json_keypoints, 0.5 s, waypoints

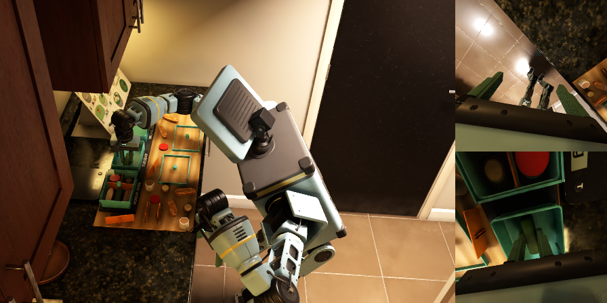R 589 -284 44, 0 1 -100, 98 -21 0, 23. L 343 318 208, 0 0 -100, 35 -94 0, 110. Base. Camera 518 1207 1446, -17 -72 -67, -98 18 6
{"right": {"points": [588.9, -285.0, 164.0, 568.5, -279.6, 44.0, 610.5, -288.7, 44.1]}, "left": {"points": [342.4, 317.8, 327.7, 365.3, 256.8, 207.8, 320.4, 378.8, 207.6]}, "base": [0.0, 0.0, 0.000]}

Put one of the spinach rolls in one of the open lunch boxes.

{"right": {"points": [588.8, -284.9, 150.6, 569.0, -279.6, 30.5, 610.4, -288.5, 30.8]}, "left": {"points": [342.3, 317.9, 327.8, 365.2, 256.9, 207.9, 320.3, 378.9, 207.7]}, "base": [-0.1, -0.1, 0.000]}
